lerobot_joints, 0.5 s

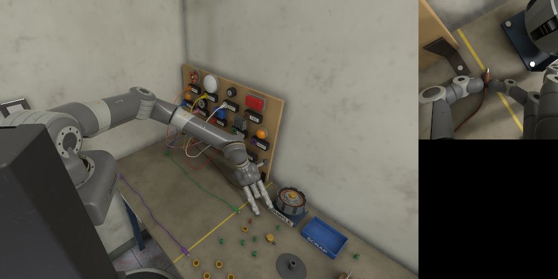R joints 14 101 -66 89 -61 -47 -102, 322 -597 7, -8 -43 -90, -99 -4 10, 8, tips 0 -20 156, 30 114 166, 0 11 156, -30 118 163. Torso joints 929. Base. Camera -367 -329 798, 82 -6 -58, -7 -100 0
{"j1.pos": 14.2, "j2.pos": 101.4, "j3.pos": -65.8, "j4.pos": 88.7, "j5.pos": -60.7, "j6.pos": -47.2, "j7.pos": -102.0, "grip.pos": 5, "thumb_x.pos": 0.0, "thumb_y.pos": -20.4, "thumb_z.pos": 156.0, "index_x.pos": 30.3, "index_y.pos": 113.9, "index_z.pos": 166.0, "middle_x.pos": 0.0, "middle_y.pos": 10.8, "middle_z.pos": 156.4, "ring_x.pos": -30.3, "ring_y.pos": 117.8, "ring_z.pos": 162.7, "t1.pos": 929.4, "forward.pos": 0.0, "left.pos": 0.0, "turn_left.pos": 0.0}

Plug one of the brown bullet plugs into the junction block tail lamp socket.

{"j1.pos": 14.2, "j2.pos": 101.4, "j3.pos": -65.9, "j4.pos": 88.5, "j5.pos": -60.9, "j6.pos": -47.2, "j7.pos": -101.8, "grip.pos": 0, "thumb_x.pos": 0.0, "thumb_y.pos": -14.7, "thumb_z.pos": 154.2, "index_x.pos": 30.3, "index_y.pos": 108.8, "index_z.pos": 170.0, "middle_x.pos": 0.0, "middle_y.pos": 4.7, "middle_z.pos": 154.2, "ring_x.pos": -30.3, "ring_y.pos": 107.5, "ring_z.pos": 169.5, "t1.pos": 929.4, "forward.pos": 0.0, "left.pos": 0.0, "turn_left.pos": 0.0}
